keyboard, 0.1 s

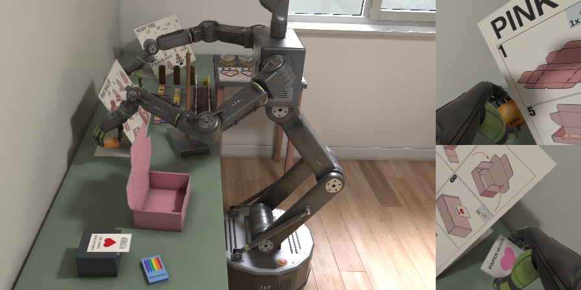R -384 879 2102, -1 100 -1, -95 -2 -30, 79, tips 15 1 124, 21 95 125, 4 96 125, -13 95 121, -28 91 108. L -377 871 1569, -6 99 13, 96 2 28, 51, tips 16 -13 124, 21 -79 125, 4 -78 125, -12 -78 122, -28 -76 109. Base. Camera 1755, 2 49 87, 100 -4 0

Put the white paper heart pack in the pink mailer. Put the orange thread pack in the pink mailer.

R> r10 x15 L> r10 x15
